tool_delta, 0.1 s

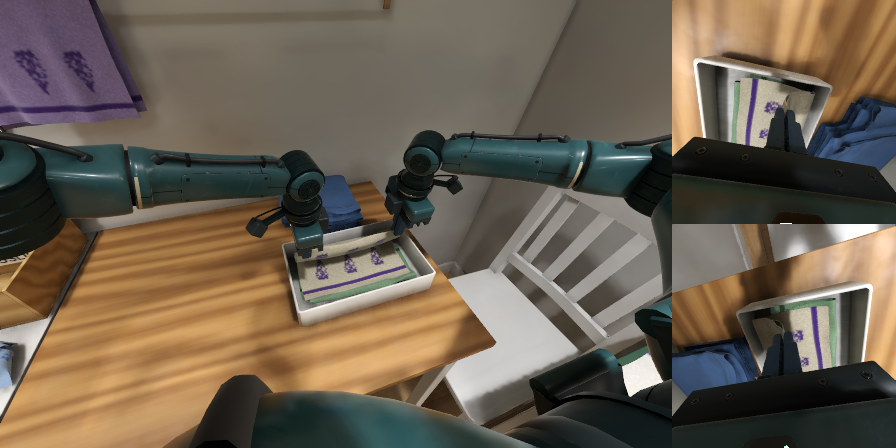R 145 413 441, -4 99 15, 31 15 -94, 2. L -65 415 373, -5 99 16, -30 -16 94, 2. Base. Head -18 42. Camera 1297, 0 67 74, 100 0 0

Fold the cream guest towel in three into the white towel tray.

R500531521496500500498 L500468520503500500499 B500500500
